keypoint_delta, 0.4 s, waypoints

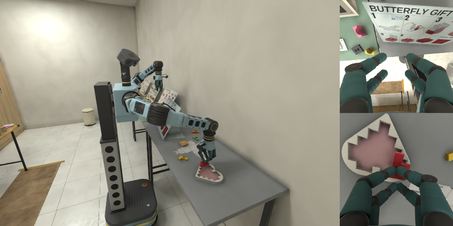R 215 550 767, 0 100 0, -64 0 77, 0, tips 19 -8 129, 19 7 129, -19 6 130, -19 -4 130. L -104 252 1438, 0 100 0, 28 0 -96, 34, tips 19 25 131, 19 -25 131, -19 -25 131, -19 25 131. Base. Camera 615, 0 32 95, 100 0 0

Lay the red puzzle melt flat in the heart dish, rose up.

R503507498500499498500499499t500508496i500486493m500481490r500519489 L500500500501500496499500505t500499500i500500500m500500500r500500500 B500500500
